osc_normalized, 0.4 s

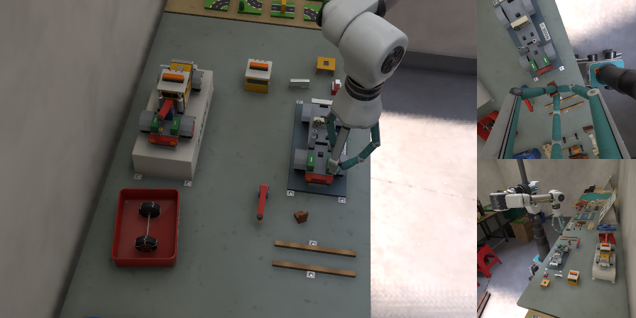R 432 -151 144, 1 0 -100, -79 62 -1, 3, tips 0 -8 199, 6 4 199, -7 4 199. Camera 372 553 1016, 22 -58 -79, -92 -39 3

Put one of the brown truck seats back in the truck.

[0.168, -0.513, -0.041, -0.008, -0.020, -0.083, 1.00, 0.000, 0.000, 0.000, 0.000, 0.000, 0.000, 0.000, 0.000, 0.000]
